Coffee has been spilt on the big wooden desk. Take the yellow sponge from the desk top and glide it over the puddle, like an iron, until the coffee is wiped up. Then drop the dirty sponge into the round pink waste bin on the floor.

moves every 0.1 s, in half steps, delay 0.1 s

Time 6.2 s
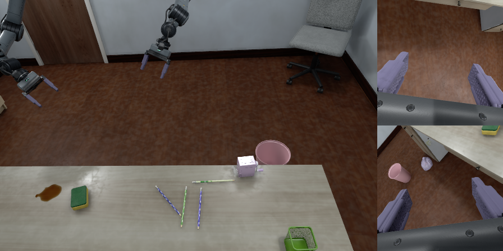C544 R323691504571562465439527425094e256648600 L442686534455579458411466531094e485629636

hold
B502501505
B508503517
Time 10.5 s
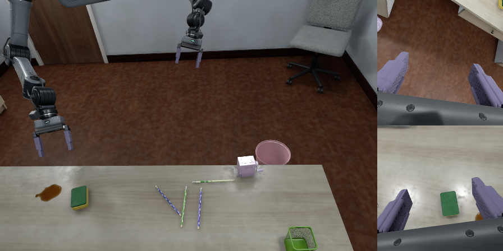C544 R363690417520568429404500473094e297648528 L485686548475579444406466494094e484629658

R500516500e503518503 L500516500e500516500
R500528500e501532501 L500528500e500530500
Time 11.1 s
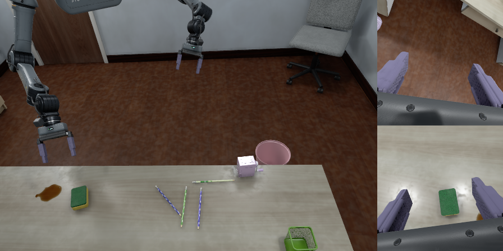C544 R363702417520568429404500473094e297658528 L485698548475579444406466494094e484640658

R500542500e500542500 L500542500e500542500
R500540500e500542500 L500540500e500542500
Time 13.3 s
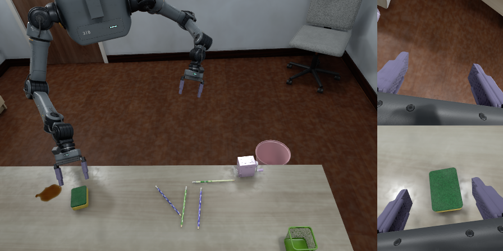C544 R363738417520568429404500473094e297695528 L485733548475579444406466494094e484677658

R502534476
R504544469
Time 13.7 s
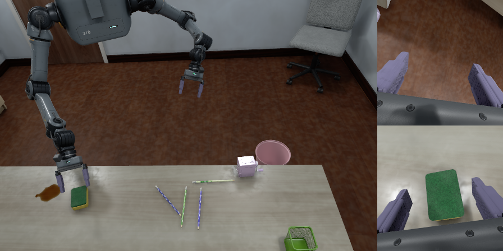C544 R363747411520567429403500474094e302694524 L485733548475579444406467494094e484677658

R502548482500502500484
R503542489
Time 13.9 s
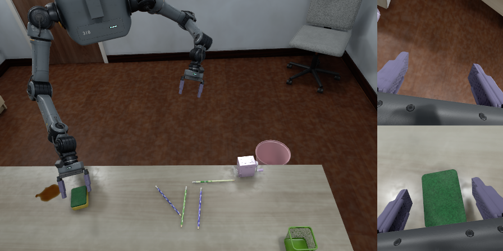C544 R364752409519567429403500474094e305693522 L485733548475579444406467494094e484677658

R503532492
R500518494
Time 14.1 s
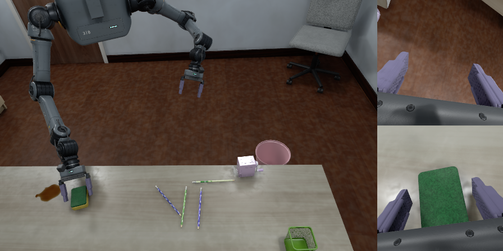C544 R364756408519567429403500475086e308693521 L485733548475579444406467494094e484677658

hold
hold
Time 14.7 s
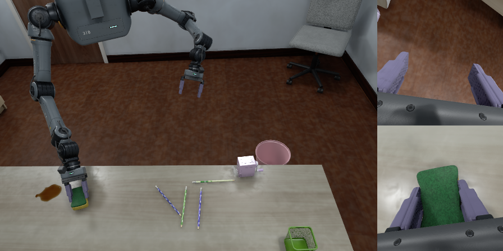C544 R364757408519567428403500475055e308693521 L485733548475579444406466494094e484677658

hold
hold
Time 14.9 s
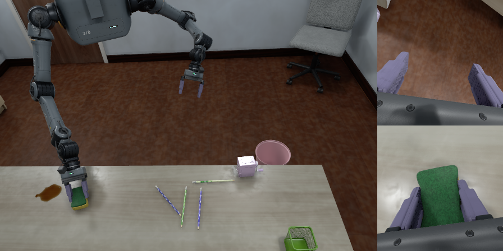C544 R364757408519567428403500475055e308693521 L485733548475579444406466494094e484677658

R497480503e491504508
R490460507e478506512
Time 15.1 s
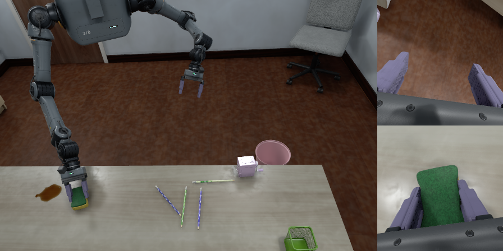C544 R364755408519567428403500475054e307693521 L485733548475579444406466494094e484677658

R478452515500504500500
R465456521500510500500
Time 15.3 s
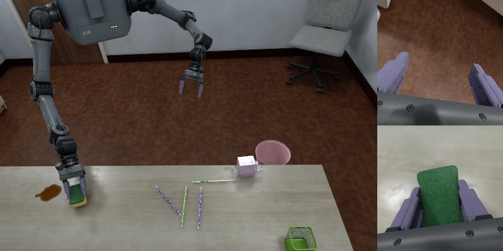C544 R362750409518567428403500476054e304694523 L485733548475579444406466494094e484677658

R455476531500516500500
R446498536500518500500
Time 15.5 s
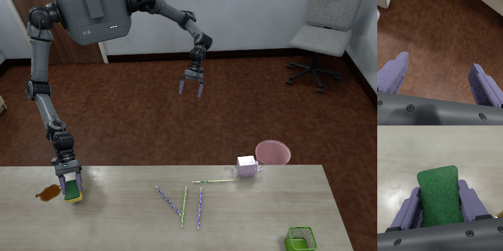C544 R357746413514567427402500482054e299695527 L484733548475579444406466494094e484677658

R456510533501514501500
R468510522501510501500
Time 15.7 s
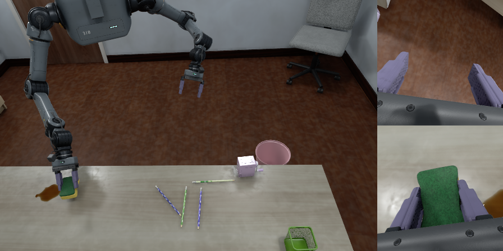C544 R351747417509568427401500487054e295696530 L484733548475579444406466494094e484677658

R486506508500506500500
hold
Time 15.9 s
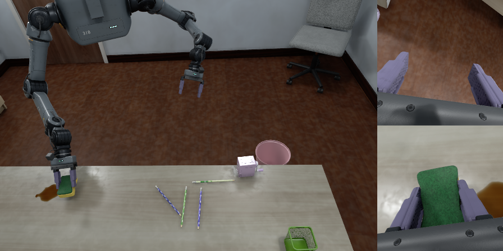C544 R349748418508568427401500490054e294696531 L484733548475579444406466494094e484677658

R500502500
hold
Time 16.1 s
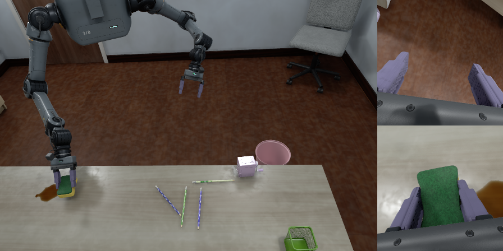C544 R350748418508568427401500490054e294696531 L485733548475579444406467494094e484677658

hold
hold
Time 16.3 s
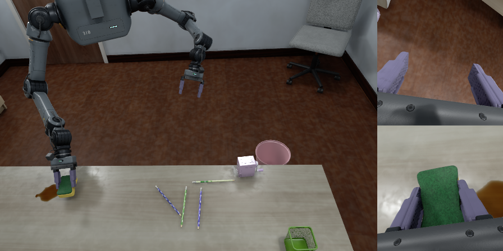C544 R349748418507568427401500490054e294696531 L484733548475579444406466494094e484677658

R492514497
R482530495499502501500
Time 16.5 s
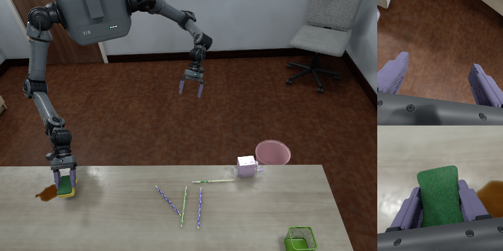C544 R349750418507568427401500490054e294696531 L485733548475579444406467494094e484677658

R476536495e504504504
R473534495
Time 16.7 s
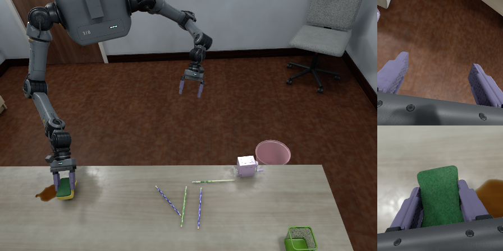C544 R346754417506567426400499491054e294696531 L484733548475579444406466494094e484677658

R463524496
R451512494
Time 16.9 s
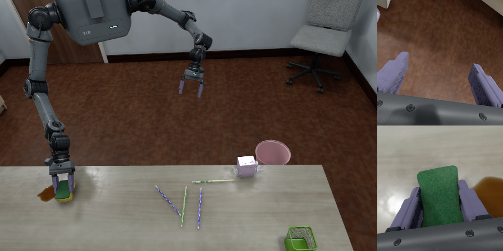C544 R343756416507567426400500491054e293696532 L485733548475579444406467494094e484677658

R444506495
R444504495
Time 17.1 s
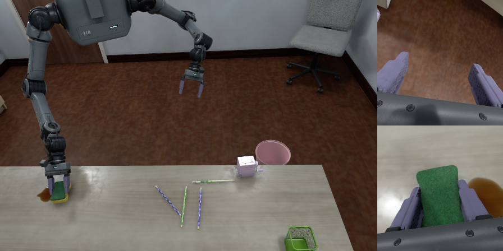C544 R336757416507567426400499491055e290695532 L485733548475579444406466494094e484677658

R444502495
R444502495
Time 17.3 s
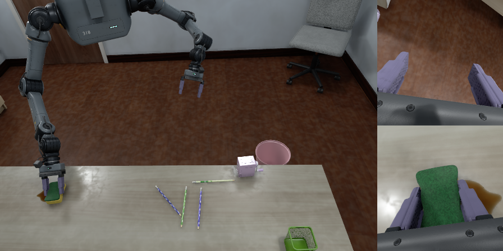C544 R330757415507567426400500491055e287694533 L485733548475579444406466494094e484677658

R442502497e478494509
R442502497500500500500
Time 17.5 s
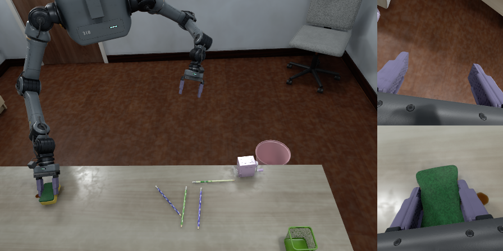C544 R324757415507567426400500491055e284693534 L485733548475579444406466494094e484677658

R444502495
R444502495
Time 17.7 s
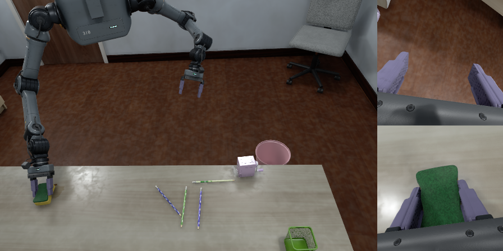C544 R318757414507567426400500491055e282692534 L485733548475579444406466494094e484677658

R446502498
R452502504
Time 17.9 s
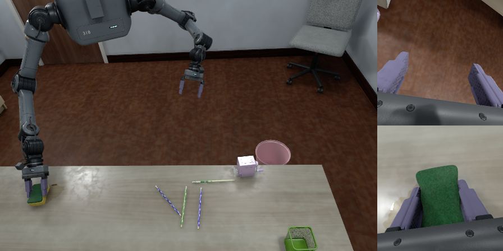C544 R312757414507567426400500491055e279691535 L485733548475579444406466494094e484677658

R468502522
R489502538
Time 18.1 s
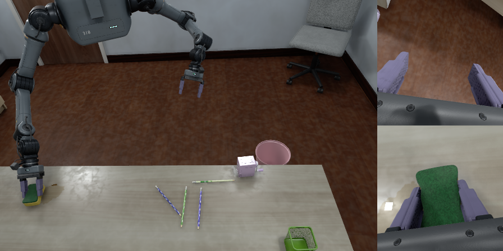C544 R308757415507567426400500491055e276690537 L484733548475579444406466494094e484677658

R516502534
R540502523e511514515
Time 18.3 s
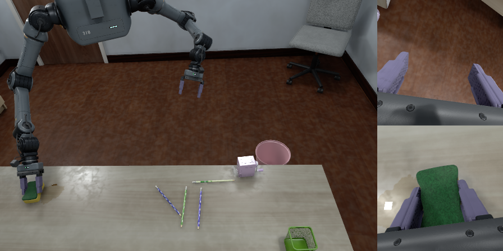C544 R308757419506567426400499491055e274690539 L484733548475579444406466494094e484677658

R558502512
R565502508
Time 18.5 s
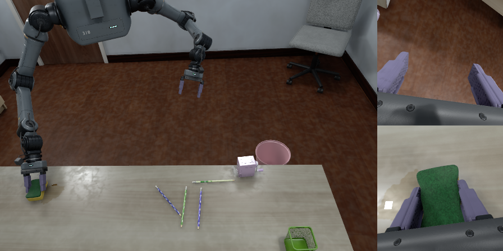C544 R314757421506567426400499491055e276692540 L484733548475579444406466494094e484677658

R563502506
R561502506
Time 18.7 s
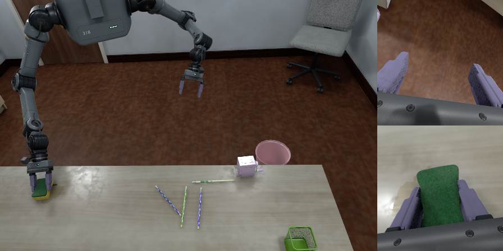C544 R320757421506567426400499491055e279693540 L484733548475579444406466494094e484677658

R561502506
R563500506
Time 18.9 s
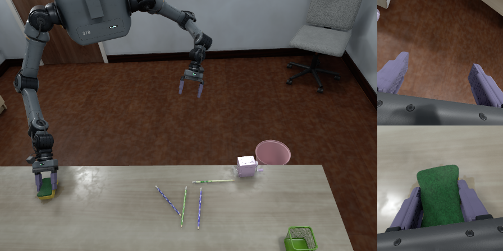C544 R326757422506567426400499491055e281694539 L484733548475579444406466494094e484677658

R563502506
R562500508e534514495
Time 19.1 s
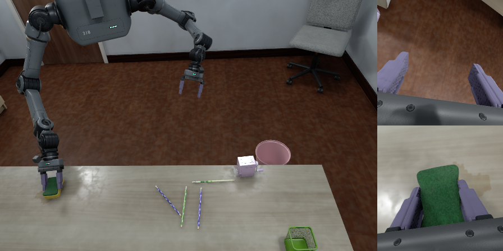C544 R333757422506567426400499491055e284695538 L484733548475579444406467494094e484677658

R555488509e527512499
R552474512
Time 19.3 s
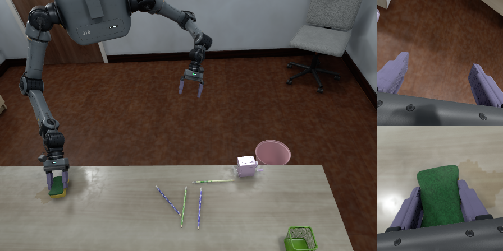C544 R339756423506567426400499491054e287697538 L485733548475579444406467494094e484677658

R543446514
R539422521
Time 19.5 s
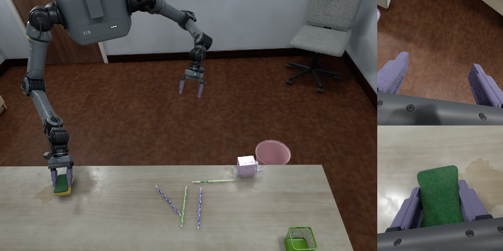C544 R344751425507567426400500491054e288697538 L485733548475579444406467494094e484677658

R530414538
R522418553e475498523
